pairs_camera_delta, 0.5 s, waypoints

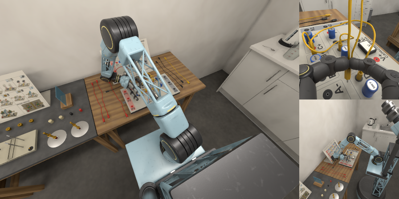R -66 -116 917, 94 25 25, -6 81 -59, 0, tips 0 -11 158, 30 125 157, 0 8 159, -30 126 155. Base. Camera 789, 0 -56 -83

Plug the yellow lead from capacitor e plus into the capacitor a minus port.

position x=-19 y=-27 z=+12 thumb thumb_x=+0 thumb_y=+7 thumb_z=-5 index index_x=+0 index_y=+3 index_z=-3 middle middle_x=+0 middle_y=-10 middle_z=-6 ring ring_x=+0 ring_y=+0 ring_z=+0 | base forward=+0 left=+0 turn_left=+0.0
